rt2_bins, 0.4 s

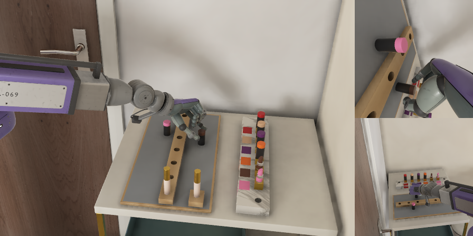R 538 480 870, 70 -5 -71, 7 100 0, 19, tips 15 21 122, 15 74 123, 7 36 87, -8 32 78, -18 32 70. Base. Camera 874 -530 1619, -31 77 -55, 93 37 0

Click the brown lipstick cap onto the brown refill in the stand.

0 128 127 156 128 128 128 203 128 128 128 128 128 128 128 128 128 128 128 128 128 128 128 128 128 128
